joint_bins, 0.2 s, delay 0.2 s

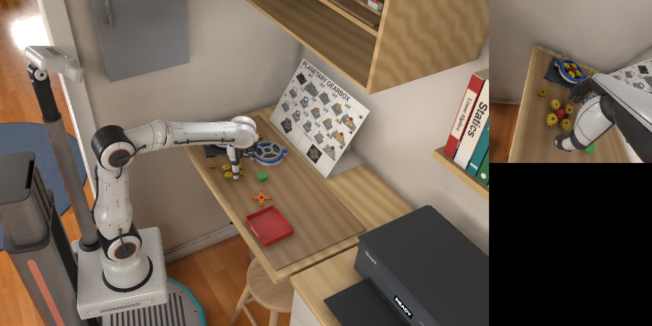R joints -16 1 108 20 67 -96, 500 259 53, 0 0 -100, 24 97 0, 99, tips 21 6 177, 34 126 178, 9 127 178, -14 57 94, -30 55 85. Torso joints 269. Base. Camera 215 -1037 1245, 18 73 -67, 97 -23 1

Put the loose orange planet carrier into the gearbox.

131 128 127 127 130 126 185 128 128 128 128 128 128 128 128 128 128 128 128 128 128 128 128 128 128 128
